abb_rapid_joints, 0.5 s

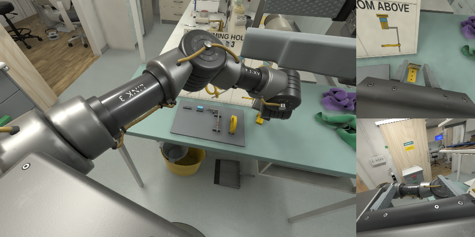R joints 98 34 -46 141 -41 -6 -49, 319 24 491, 5 100 -7, 100 -5 0, 110. L joints 95 -16 -115 62 -55 -28 -18, 687 -108 69, 72 -9 -69, -12 -99 0, 40. Torso joints 757. Camera 121 32 549, 59 27 -76, 42 -91 0
T_ROB_R: MoveAbsJ [97.6,33.5,-45.8,140.8,-40.6,-6.1,-48.8], vmax, fine, tool0;
T_ROB_R: g_MoveTo 110.0;
T_ROB_L: MoveAbsJ [94.8,-16.0,-115.0,62.4,-54.8,-28.2,-18.1], vmax, fine, tool0;
T_ROB_L: g_MoveTo 39.8;
Set_torso [757.2];

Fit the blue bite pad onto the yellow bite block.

T_ROB_R: MoveAbsJ [97.6,33.5,-45.9,140.8,-40.6,-6.1,-48.8], vmax, fine, tool0;
T_ROB_L: MoveAbsJ [100.7,-5.9,-108.9,80.9,-68.8,-30.9,-4.0], vmax, fine, tool0;
T_ROB_L: g_MoveTo 42.8;
